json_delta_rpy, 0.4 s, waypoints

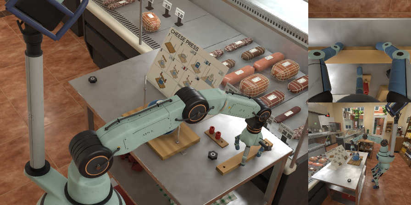R 599 -286 24, -2 0 -100, -71 71 1, 88, tips 0 -52 146, 45 26 147, -45 26 146. Base. Camera -681 -740 1388, 61 46 -65, 63 -78 4

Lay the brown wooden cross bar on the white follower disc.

{"arm": {"position": {"x": 0.5, "y": 0.1, "z": -8.6}, "rotation": {"roll": -0.1, "pitch": -0.2, "yaw": 0.0}, "grip": 0.61, "thumb": {"thumb_x": 0.0, "thumb_y": 2.9, "thumb_z": 0.0}, "index": {"index_x": -2.4, "index_y": -1.4, "index_z": 0.0}, "middle": {"middle_x": 2.3, "middle_y": -1.4, "middle_z": 0.0}}}
